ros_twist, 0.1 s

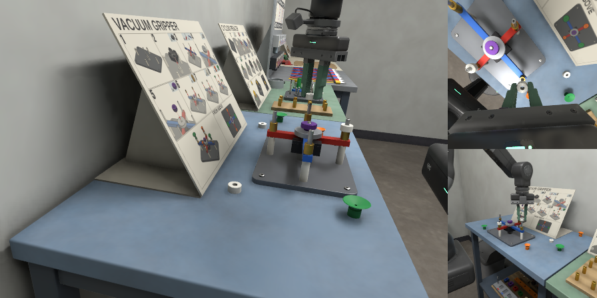R 452 -30 129, 0 0 -100, 85 -52 0, 22. Camera 426 703 257, 27 -89 -36, -95 -31 5

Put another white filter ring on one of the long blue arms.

twist: {linear: {x: -0.004, y: -0.011, z: -0.034}, angular: {x: 0.00, y: 0.00, z: 0.00}}
gripper: {position: 0.014}
